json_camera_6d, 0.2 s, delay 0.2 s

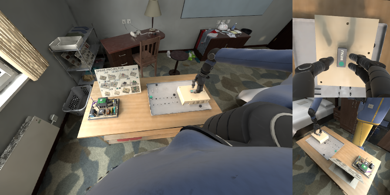R 485 -85 979, 0 60 80, 10 79 -60, 43, tips 0 -33 177, 15 32 178, -15 32 178. Base. Head -26 53. Camera 1649, -1 -60 -80
{"arm": {"position": [0.485, -0.085, 0.979], "rotation": [0.995, -0.082, 0.062, 0.103, 0.793, -0.600], "gripper": 0.043, "thumb": [0.000, -0.033, 0.177], "index": [0.015, 0.032, 0.178], "middle": [-0.015, 0.032, 0.178]}, "base": [0.000, 0.000, 0.000], "head": [-0.446, 0.920]}

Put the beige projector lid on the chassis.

{"arm": {"position": [0.484, -0.074, 0.994], "rotation": [0.995, -0.081, 0.063, 0.103, 0.797, -0.596], "gripper": 0.043, "thumb": [0.000, -0.033, 0.177], "index": [0.015, 0.032, 0.178], "middle": [-0.015, 0.032, 0.178]}, "base": [0.000, 0.000, 0.000], "head": [-0.445, 0.920]}
